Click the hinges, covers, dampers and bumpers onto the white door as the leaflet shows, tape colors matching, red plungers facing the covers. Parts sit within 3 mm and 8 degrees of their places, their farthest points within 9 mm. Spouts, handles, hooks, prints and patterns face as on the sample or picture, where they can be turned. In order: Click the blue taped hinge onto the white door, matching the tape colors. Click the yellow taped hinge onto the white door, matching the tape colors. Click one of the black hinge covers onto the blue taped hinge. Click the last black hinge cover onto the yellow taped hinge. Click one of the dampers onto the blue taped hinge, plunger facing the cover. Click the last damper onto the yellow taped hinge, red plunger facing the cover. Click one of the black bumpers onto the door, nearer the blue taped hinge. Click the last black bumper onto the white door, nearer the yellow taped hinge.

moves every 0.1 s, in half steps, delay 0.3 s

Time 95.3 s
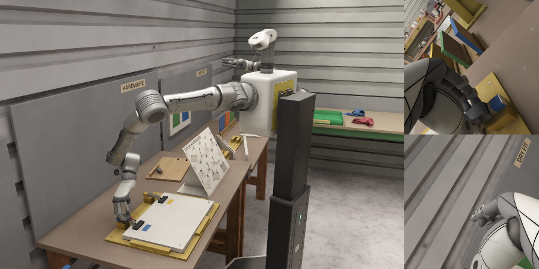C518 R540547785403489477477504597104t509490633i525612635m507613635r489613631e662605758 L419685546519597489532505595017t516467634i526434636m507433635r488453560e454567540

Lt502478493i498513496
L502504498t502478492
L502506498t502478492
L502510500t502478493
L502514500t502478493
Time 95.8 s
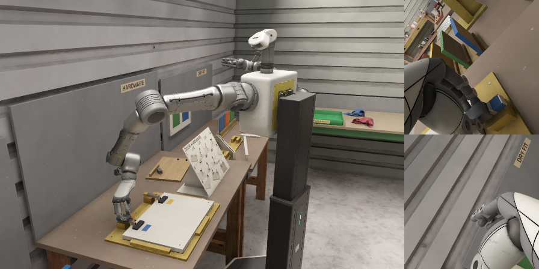C518 R540547785403489477477504597104t509490633i525612635m507613635r489613631e662605758 L419685546519597489532505595017t516466634i526434636m506433635r488453560e454567540

L502516500t502478493
L502518498t502478493
Lt502478493i498513495
Lt502477492
Lt502477492m500510497
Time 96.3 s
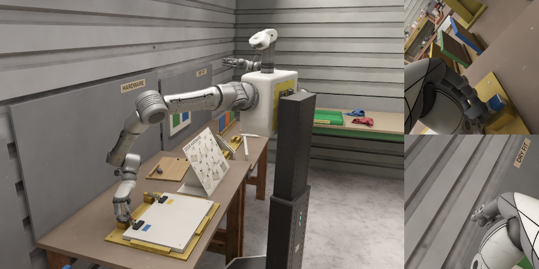C518 R541547785403489477477504597104t509490633i525612635m507613635r489613631e662605758 L419686546519598489532505595017t516466634i526434636m506433634r488453560e453568541

Lt502475491m500510496
Lt503473490i497514495m499511495
L502510500t503474490
L502506498t503473490i498515495
L502500498t503473490m500512496
L502496498t503472489m500512495
L502496498t503473489
L502494498t503474490m499512495
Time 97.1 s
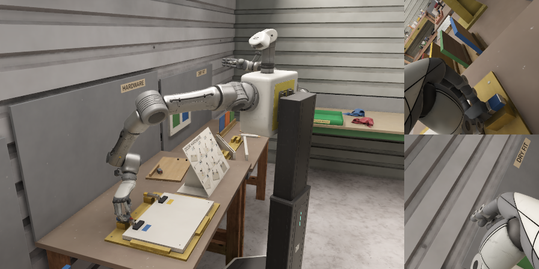C518 R540547785403489477477504597104t509490633i525612635m507613635r489613631e662605758 L419686546519598489532505595017t516466634i526433635m506432634r488453560e454568540

Lt503475491i497514495m499511495
Lt503476491
Lt502477492m500510496
Lt502478492i498513495
Lt502483495i498510497m500508497
L502496500t501494499i499503499m499503499
L502498500t500500499i500499500m499500500
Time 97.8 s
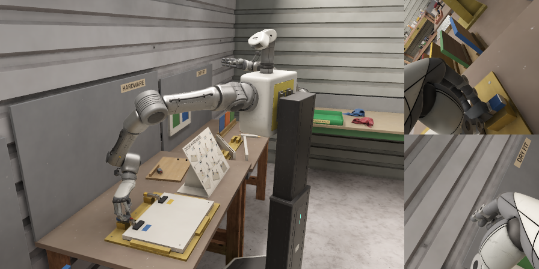C518 R540547785403489477477504597104t509490633i525612635m507613635r489613631e662605758 L419685546519597489532505595018t516467634i525433636m507432635r488453560e454567540

L502500500t500500499m500499500
Lt500500499i500499500
L502498500t500501500m500499500
Lt500502501i500497500m500497500
Lt499503500m500496499
L502496500i500496500m500497500r500501502
L502480500500500502500m500499500r501503506
L503466504499496506500t500501501m500500501r501503507
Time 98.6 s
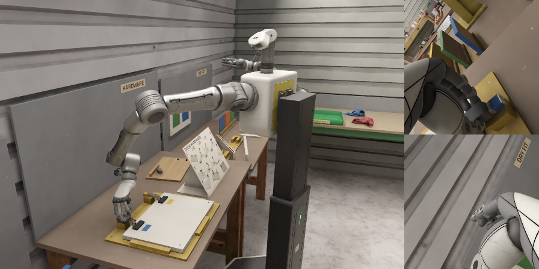C518 R540547785403489477477504597104t509490633i525612635m507613635r489613631e662605758 L419685546519597489532505595025t515470634i526430636m506429635r488453560e454567540

L508460517500488516500r500502507
L512464534501482524500r500501505
L512470548501476526500r500500503
L513478556501472526500
L513482562503468525500
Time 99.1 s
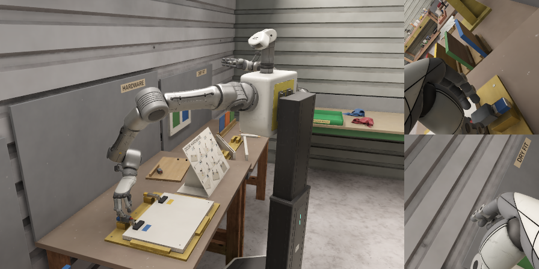C518 R540547785403489477477504597104t509490633i525612635m507613635r489613631e662605758 L420679548512599490526507596030t515472634i526426636m506427635r489457569e455563538

L512484566505468523500
L514486566508468521500
L516488568510468521500
L516490568510466519500
L513492572512466516500
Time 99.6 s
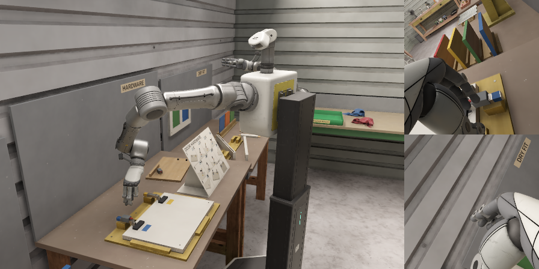C518 R540547785403489477477504597104t509490633i525612635m507613635r489613631e662605758 L422674564491599493498507600029t515472635i526426636m506427635r489456571e452565543

L513492572512466514500
L513492574515466512500
L513494576517464510500
L513496576517464508500
L513496576517466506500e484512534
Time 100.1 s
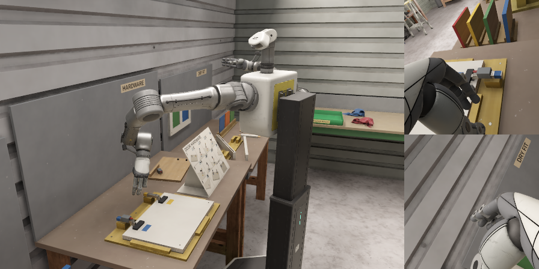C518 R540547785403489477477504597104t509490633i525612635m507613635r489613631e662605758 L425671583477597497468495595029t515472635i526426636m506427635r489456571e448569549

L511496574517466506500e486512531
L513496576520464502500e488516529
L513498576520464500500
L511498576520466498500
L511500578519466496500
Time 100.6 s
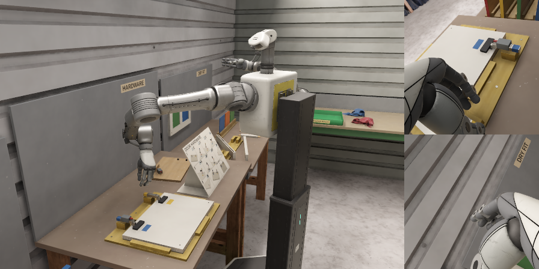C518 R540547785403489477477504597104t509490633i525612635m507613635r489613631e662605758 L427670603470595503441479578029t515472635i526426636m506427635r489456571e445573557

L511500576519466494500
L511502578519466492500
L511502576519466492500
L511502576517466490500
L511504576517466490500
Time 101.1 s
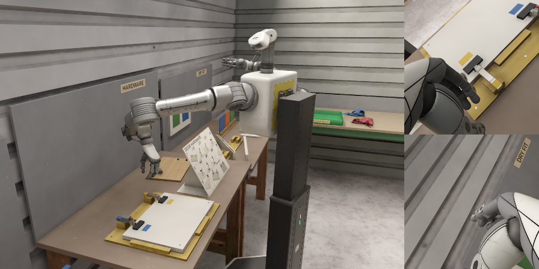C518 R540547785403489477477504597104t509490633i525612635m507613635r489613631e662605758 L430671624471595509419471551029t515472635i526426636m506427635r489456571e443579564

L509504576518464488500
L509506574516464488500
L509508574514466488500
L511508576514466488500
L511510576514466488500
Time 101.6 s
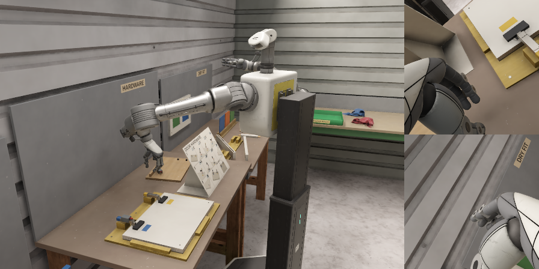C518 R540547785403489477477504597104t509490633i525612635m507613635r489613631e662605758 L433672645477596515405474518029t515472635i526426636m506427635r489456571e442587572

L509512574514464488500
L509514574514464488500
L510518572514464488500
L510524572512466487500
L509530561511468489500
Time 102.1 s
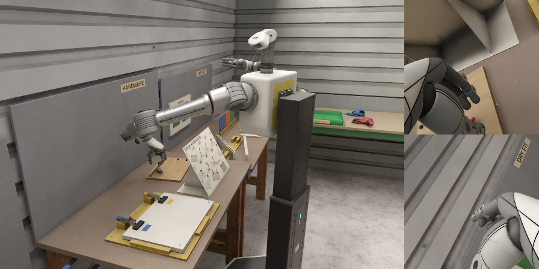C518 R540547785403489477477504597104t509490633i525612635m507613635r489613631e662605758 L435674665483597518402486485029t515472635i526426636m506427635r489456571e442596581

L508534549509472491500
L505534527507482495500
L503532508504490497500
L500522498
hold
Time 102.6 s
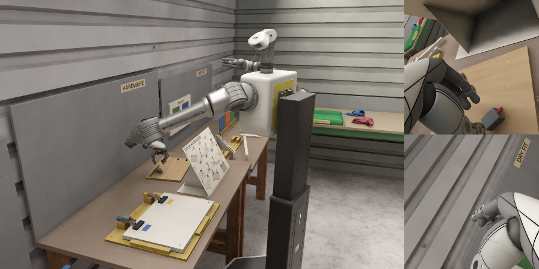C518 R540547785403489477477504597104t509490633i525612635m507613635r489613631e662605758 L437682682488597522409499457029t515472635i526426636m506427635r489456571e446607588

hold
hold
hold
hold
L500498496
hold
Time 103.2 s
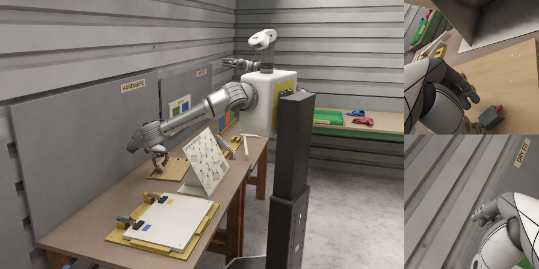C518 R540547785403489477477504597104t509490633i525612635m507613635r489613631e662605758 L437685683488597523411500455029t515472635i526426636m506427635r489456571e446609588

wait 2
L502512496
L500526498
L500534498
L500534498
L502526496
L500516496
L500506498
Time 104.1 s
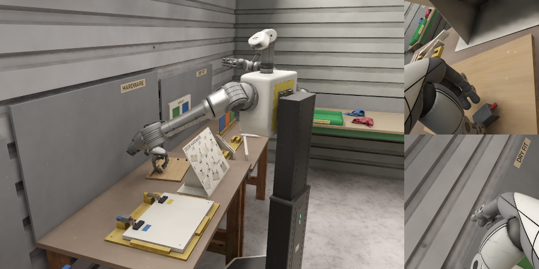C518 R540547785403489477477504597104t509490633i525612635m507613635r489613631e662605758 L437691683489597523411500455029t515472635i526426636m506427635r489456571e448612590

hold
hold
hold
Lt501495500i500505500m500504500
Lt501494500i500506500m500505500
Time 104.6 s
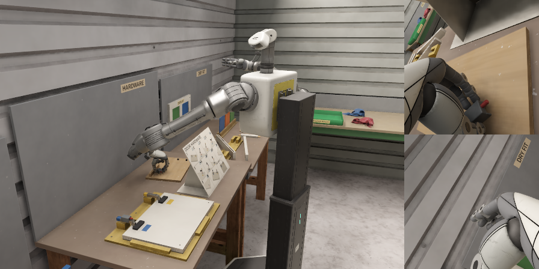C518 R540547785403489477477504597104t509490633i525612635m507613635r489613631e662605758 L437694683489597523411500455029t515472635i526427636m506427635r489456571e449614590

Lt501494500i500507500m500505500
Lt500497500i500503500
L500500496t501489497i499506498m500505498r500500499
Lt502479492i498510496m500509495r500500497
Lt502477491i498511496m500510495r500500497
Lt502478492i498512496r500500497
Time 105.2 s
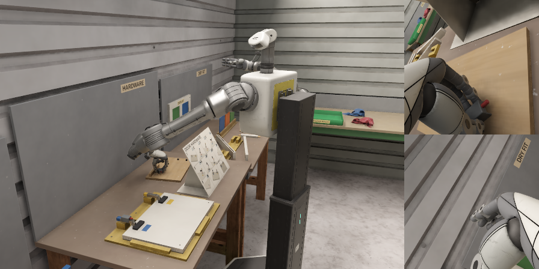C518 R540547785403489477477504597104t509490633i525612635m507613635r489613631e662605758 L437694683488597523411500455019t516467635i526432636m506432636r489456571e449614590

Lt502476492i498513496m499511496r500500497
Lt502474490i498514495m499512495r500500497
Lt502474490r500499497
L500488498t502475491r500499497
L500470498t502476492i498513496m500511496r500499497
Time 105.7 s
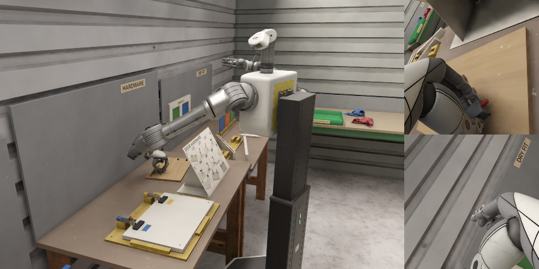C518 R540547785403489477477504597104t509490633i525612635m507613635r489613631e662605758 L437694682489597523411500455017t516466634i525433635m506432635r489456565e449614590

L501446488500494504500t502476492
L503428472501486508500t502477492r500499498
L506424450503480508500t502478492i498512496
L507432426503476508500t501479493m499510496r500499499
L505444410501476506500t501480493i499511496
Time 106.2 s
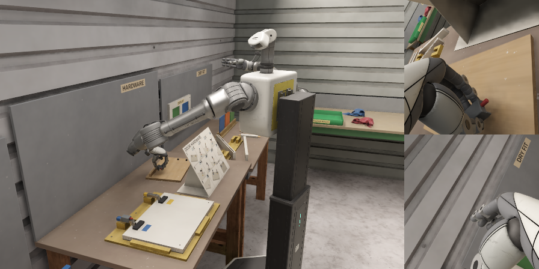C518 R540547785403489477477505597104t509490633i525612635m507613635r489613631e662605758 L437685680484596522413497451017t516466634i525433636m507432635r489455561e446607584

L504456404502476504500t501481493m499509496
L504468400502476502500t501481494i499511497
L504476398502476502500t501480493
L504482396502476500500t502478493m500510496
L505486394500476500500t501478493i498511496
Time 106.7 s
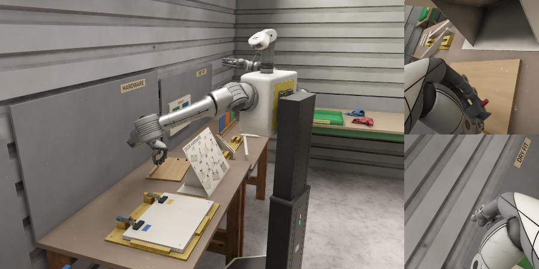C518 R540547785403489477477504597104t509490633i525612635m507613635r489613631e662605758 L438671658474595519426493433017t516466634i526433635m506432635r489454560e448592557

L505492394500476498500t501479493
L502496396500476498500t501479493
L502502396500476496500t501480493m499509496
L502508396500476496500t501480493i498510497
L502516396501476494500t501479493
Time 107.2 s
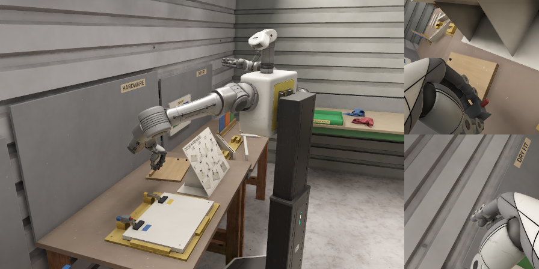C518 R540547785403489477477504597104t509490633i525612635m507613635r489613631e662605758 L439668631470595514442494419017t516466634i526433635m507432635r489454560e459579534

L504522398503478492500t501479493
L503532408505480493500t501479493i498511496
L503542426505482493500t501479493
L502544450505486495500t501479493
L501540476502492496500t501478493
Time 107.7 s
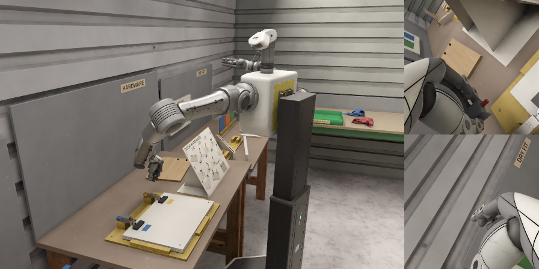C518 R540547785403489477477504597104t509490633i525612635m507613635r489613631e662605758 L439673605474596510460499408017t516466634i526433635m507432635r489454560e472572519

L501528492t501478492m500510496
L500512500t501478492
Lt501478492
L504498500t501478492m499510496
Lt501478493
